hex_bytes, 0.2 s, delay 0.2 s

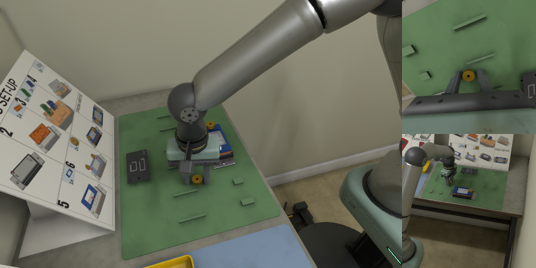R -39 484 376, 0 100 0, -100 0 0, 37. Camera 498, -4 67 74, 100 6 0

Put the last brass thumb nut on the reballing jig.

800800800800800800D91
